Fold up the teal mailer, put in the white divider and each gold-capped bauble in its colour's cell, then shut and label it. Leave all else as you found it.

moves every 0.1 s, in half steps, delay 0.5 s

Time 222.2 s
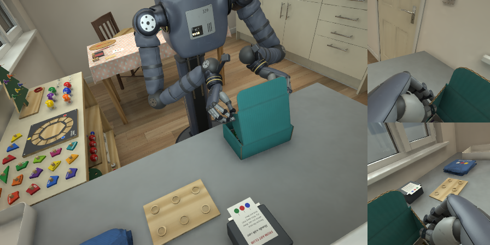C540 R521622391557563447433499426000t517537625i523554627m504549623r488550620l473549609e444633453 L568622408489562423401501515000t516460624i523443627m504447625r488454620l472451609e595625505

R500546524t497514495 L483546522
R502540518r500499500 L486540514i498513495
R506526509i500487496 L489526505t499490497i498513496m500503498r500501500
R508514503t500514496m500501501
hold
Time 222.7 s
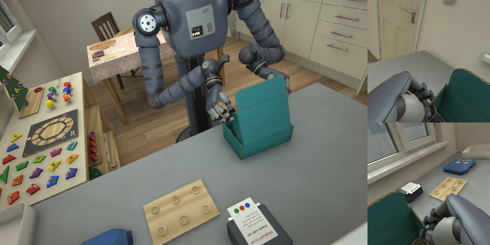C540 R520624394557563448433499426001t515535625i521553626m504549623r488551621l473549609e440634455 L567624410489562423401501515001t515461624i522443627m504447625r488454620l472451609e595626509

Lt500489496m500500499
hold
Rt499507498i499494498 Lt501484494i499515494m500501500r500501500
Rt499500500i500501500 Lt501483494i499516494m500503499
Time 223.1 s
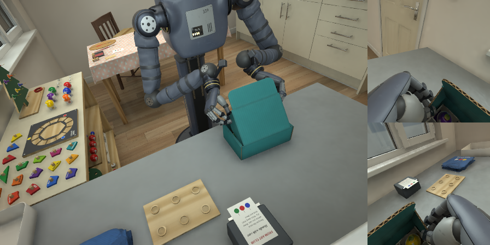C540 R519630397557563448433499425001t514535625i521553626m504550623r488550621l473549609e438634458 L566629414489563423401500515002t513462624i522443627m504448625r488453621l472451609e594626512

Rt500498500i500502501m500502500r500502500l500502500
Rt500498500i500503501m500503500r500503500l500503500 L491508496503506499500t501483494
Rt499498499i500506501m500504500r500505500l500504500 L491506496i497516494
Rt499494499i500512500m500509500r500509500l500512500
Rt499487499i500519497m500515501r500514500l499518500 Lt501483494
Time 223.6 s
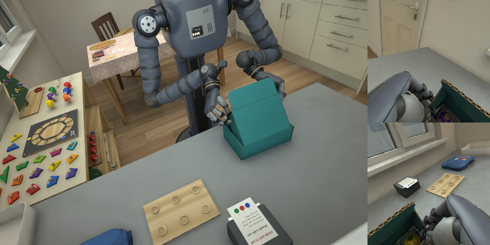C540 R519630397557564448434499425003t515534625i522553626m504550624r488550621l473549609e438634458 L566629414489563423401500515001t514462624i522443627m504448624r488454621l472451609e594626512

Rt500487499i500521495m500518501r500517500l500518500
R501502498500498500500t500494500i499518494r500514500 Lt502483494i497517493
Ri499504499l500509500
Ri499496502m500502500l500505500
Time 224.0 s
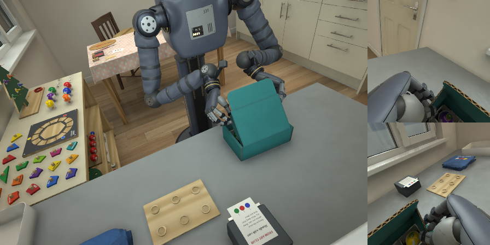C540 R520630397558564449434500425010t515531625i522558628m504554624r488554621l473553609e438634458 L566630413488563423401500515001t514462624i523444627m504448624r488455621l472451609e595626512

Ri500493503
R501496503
R498492506
R492480516i500499500
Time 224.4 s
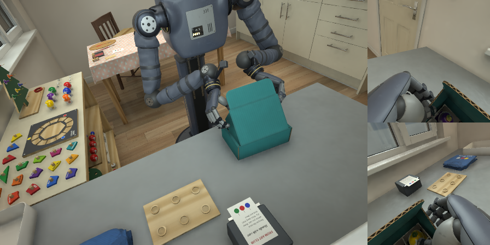C540 R520630397558564450435500424044t515518624i521582622m504573625r488573621l472573609e438634458 L565630413488563423401500516000t514462624i520445626m504449624r488455621l472451609e594626512

R482466527
R462458518500498500500e473494494
R435462490501494503500e440482479
R433468467499482512500
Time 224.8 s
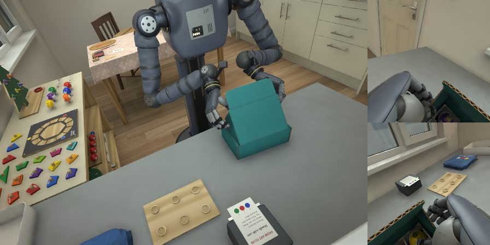C540 R520630397558564450435500424040t515519625i521575625m504574625r488575621l472577610e438634458 L565630413488563423401500516000t514462624i519446626m504449624r488455621l472451609e595626512

R458476462502464523500
R483482464502452530500
R495482468500448532500e436442430
R496482471502448530500e442434429
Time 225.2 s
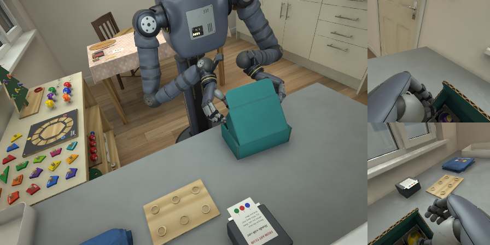C540 R514623401559564451436499423040t515519625i521575625m504574625r488575621l472577610e431633457 L565630413487563424401500516000t514462624i519446626m504449624r488455621l472451609e595626512

R494482469502448530500
R496484471500448532500
R497484472500448532500
R498484470503448531500
